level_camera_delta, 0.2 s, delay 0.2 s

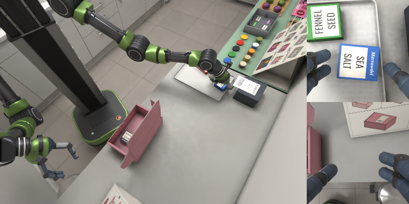R -373 630 111, 45 84 -29, -56 2 -82, 56, tips 0 -37 145, 12 36 146, -12 36 146. L 304 806 559, 29 92 27, 68 0 -73, 73, tips 0 46 145, 12 -44 146, -12 -44 147. Base. Camera 844, -8 87 49, 100 9 0

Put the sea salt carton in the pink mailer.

R500500500500500500499t500500500i500500500m500500500 L503508503500500500501t500500500i500500500m500501500 B500500500
